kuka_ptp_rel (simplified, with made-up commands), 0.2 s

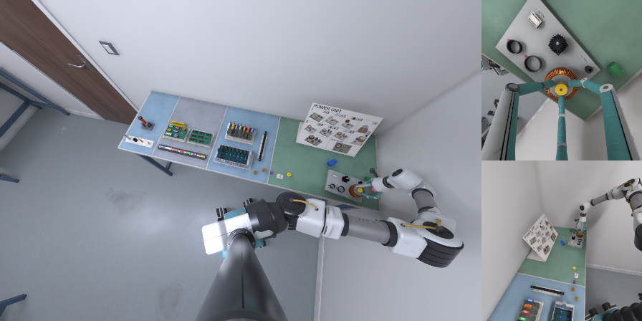R joints 62 128 -108 78 -60 56 -130, 11 -785 931, 0 0 -100, -38 -93 0, 33, tips 0 -23 199, 19 11 200, -20 12 200. Torso joints 428. Base. Camera 31 -29 1927, 35 -9 -93, -27 -96 -1

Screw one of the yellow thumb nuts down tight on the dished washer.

PTP_REL {A1 0.94, A2 0.05, A3 0.45, A4 -0.12, A5 -1.52, A6 1.16, A7 -6.56}
GRIP(32.1)
